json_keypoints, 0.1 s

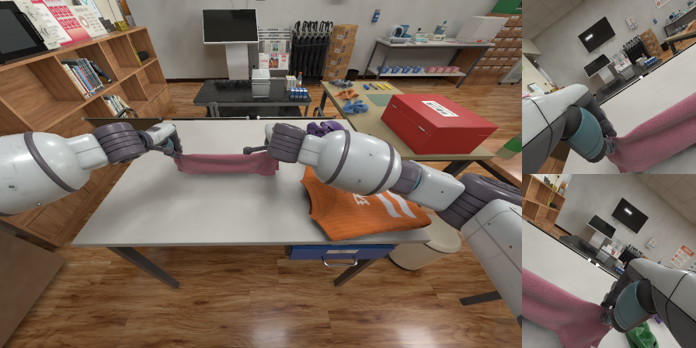R 768 -41 934, 35 0 -94, 94 0 35, 0, tips 22 45 154, 31 64 155, 6 64 154. L 767 324 933, 35 0 -94, -94 0 -35, 0, tips 19 -40 153, 28 -59 154, 6 -60 153. Base. Head 0 46. Camera 227 0 1356, 70 0 -72, 0 -100 0
{"right": {"points": [725.6, -41.4, 1046.0, 758.7, -41.4, 930.2, 777.4, -41.5, 937.3], "thumb": [22.5, 44.6, 153.7], "index": [30.5, 64.4, 155.5], "middle": [6.1, 64.3, 153.6]}, "left": {"points": [724.5, 323.8, 1045.8, 757.2, 323.8, 930.0, 776.0, 323.8, 937.0], "thumb": [18.9, -39.8, 153.4], "index": [27.6, -59.1, 153.5], "middle": [5.6, -60.2, 153.0]}, "base": [0.0, 0.0, 0.000], "head": [-0.001, 0.800]}

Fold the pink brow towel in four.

{"right": {"points": [713.3, -41.0, 1031.0, 749.2, -41.1, 916.1, 767.7, -41.1, 923.6], "thumb": [25.1, 74.2, 141.8], "index": [28.7, 42.8, 146.2], "middle": [6.6, 57.6, 150.2]}, "left": {"points": [712.0, 324.0, 1031.5, 747.7, 324.0, 916.5, 766.2, 324.0, 924.0], "thumb": [24.2, -69.8, 143.3], "index": [28.8, -42.0, 146.1], "middle": [6.2, -54.1, 149.7]}, "base": [0.0, -0.1, 0.000]}
